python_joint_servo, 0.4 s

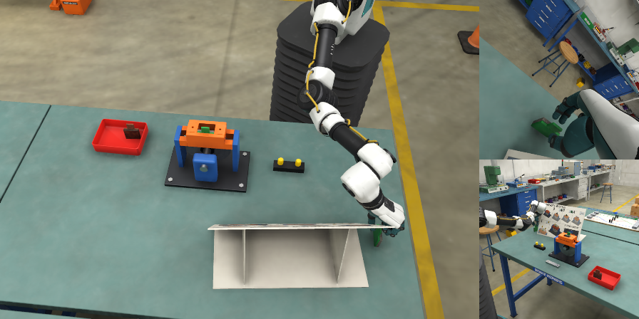R joints 38 59 57 73 -78 -58, 475 -645 926, 6 -12 -99, 88 47 0, 24, tips 14 27 124, 23 66 126, 6 66 125, -10 40 66, -21 39 60. Torso joints 329. Base. Camera 467 -1317 1946, -35 50 -79, 81 58 0
arm.servo_j([0.655, 1.029, 0.998, 1.283, -1.357, -1.020])
arm.gripper.move(0.024)
arm.move_thumb(0.014, 0.027, 0.124)
arm.move_index(0.023, 0.066, 0.126)
arm.move_middle(0.006, 0.066, 0.125)
arm.move_ring(-0.010, 0.040, 0.066)
arm.move_little(-0.021, 0.039, 0.060)
torso.move(0.329)
base.move(0.000, 0.000, 0.000)

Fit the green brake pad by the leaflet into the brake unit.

arm.gripper.move(0.006)
arm.move_thumb(0.015, 0.036, 0.124)
arm.move_index(0.023, 0.054, 0.126)
arm.move_middle(0.006, 0.057, 0.125)
